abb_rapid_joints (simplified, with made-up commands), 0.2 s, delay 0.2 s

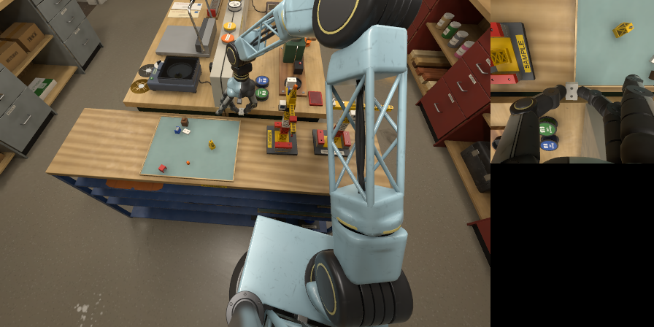R joints -21 44 21 91 -19 47 -50, 659 429 980, 0 2 -100, -16 99 2, 19, tips 0 -23 176, 30 102 174, 0 19 178, -30 95 176. Torso joints 564. Base. Camera 3 222 1698, 47 13 -87, 28 -96 0
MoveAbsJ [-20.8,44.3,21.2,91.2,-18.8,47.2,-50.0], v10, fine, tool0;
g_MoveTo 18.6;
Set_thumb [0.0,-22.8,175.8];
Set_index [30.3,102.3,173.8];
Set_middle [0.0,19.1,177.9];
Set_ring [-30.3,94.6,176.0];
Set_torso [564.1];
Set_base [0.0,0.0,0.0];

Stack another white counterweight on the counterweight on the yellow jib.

MoveAbsJ [-21.9,37.3,14.8,94.2,-11.3,49.1,-27.8], v200, fine, tool0;
g_MoveTo 4.1;
Set_thumb [0.0,-16.5,174.0];
Set_index [30.3,107.7,170.1];
Set_middle [0.0,11.4,175.7];
Set_ring [-30.3,94.5,176.1];
